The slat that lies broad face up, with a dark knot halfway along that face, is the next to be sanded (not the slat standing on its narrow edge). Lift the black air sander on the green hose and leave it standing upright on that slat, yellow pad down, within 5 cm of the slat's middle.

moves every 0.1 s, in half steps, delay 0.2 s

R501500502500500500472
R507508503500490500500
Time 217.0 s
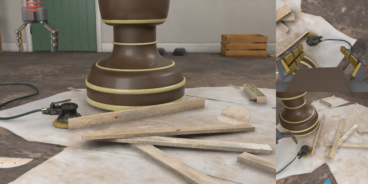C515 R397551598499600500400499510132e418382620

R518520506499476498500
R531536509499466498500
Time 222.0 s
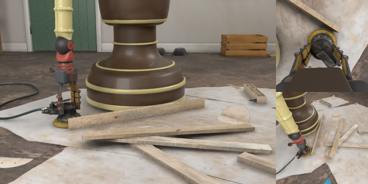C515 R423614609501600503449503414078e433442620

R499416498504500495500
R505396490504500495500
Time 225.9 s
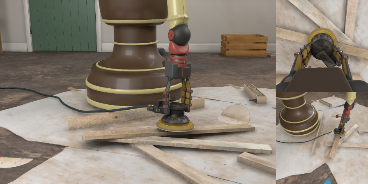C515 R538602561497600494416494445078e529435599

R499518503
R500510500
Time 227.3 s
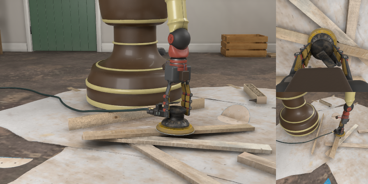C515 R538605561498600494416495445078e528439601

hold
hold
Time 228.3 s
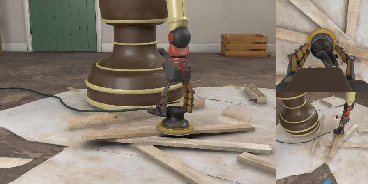C515 R538602561498600494416495445100e529435600

R499400503501500502500
R499402503
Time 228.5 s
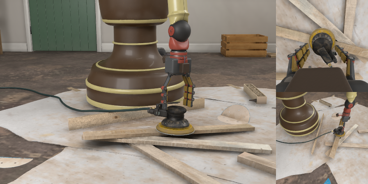C515 R539591561498600493416495445100e530426597

R499418503501500502500
R499442503
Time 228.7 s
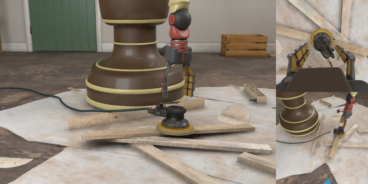C515 R539583561498600494417494445107e531415596

R498472504
hold
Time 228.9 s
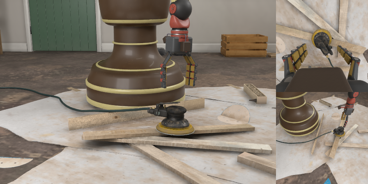C515 R539576561497600494417494445122e531408595

hold
R500500500
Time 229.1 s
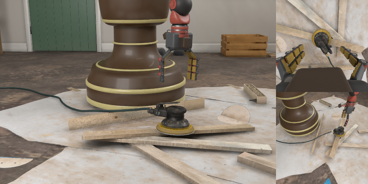C515 R538575562497600494417494445132e531407595

hold
hold
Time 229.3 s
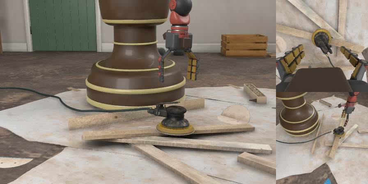C515 R539575561497600494417494445132e531407595

hold
hold
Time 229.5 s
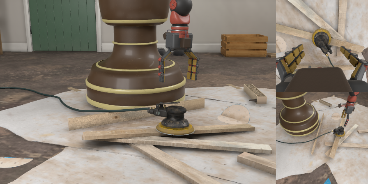C515 R539575561497600494417494445132e531407595

hold
hold
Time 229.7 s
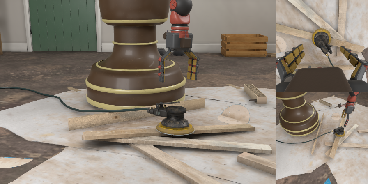C515 R539575561497600494417494445132e531407595

hold
hold
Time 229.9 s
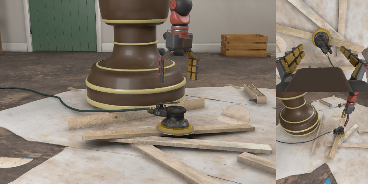C515 R539575561497600494417494445132e531407595

hold
